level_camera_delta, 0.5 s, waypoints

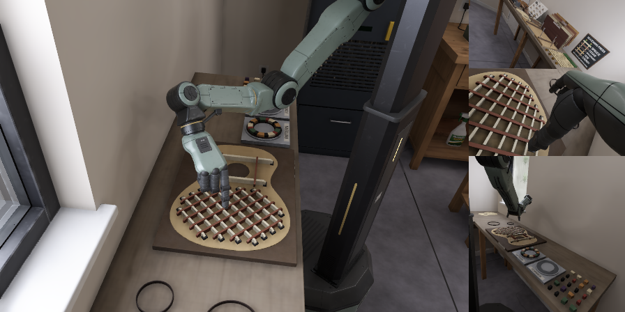R -21 714 764, 4 100 -6, 50 -7 -86, 83, tips 19 -13 147, 19 125 148, 8 52 90, -13 49 79. Base. Camera 865, 3 61 79, 100 -5 0

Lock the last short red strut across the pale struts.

done
